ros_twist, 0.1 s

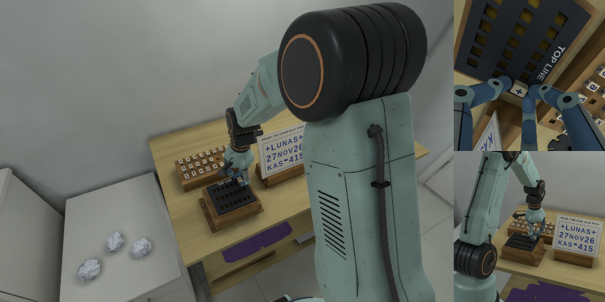R 444 -41 103, 4 0 -100, 100 1 4, 18, tips 0 -36 146, 7 3 146, -7 3 146. Base. Camera 46 177 705, 63 -28 -73, -41 -91 0

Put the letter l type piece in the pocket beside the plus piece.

twist: {linear: {x: 0.000, y: 0.000, z: 0.060}, angular: {x: 0.00, y: 0.00, z: 0.00}}
gripper: {position: 0.016}
thumb: {thumb_x: 0.000, thumb_y: 0.000, thumb_z: 0.000}
index: {index_x: 0.000, index_y: 0.000, index_z: 0.000}
middle: {middle_x: 0.000, middle_y: 0.000, middle_z: 0.000}
cmd_vel: {linear: {x: 0.000, y: 0.000}, angular: {z: 0.00}}
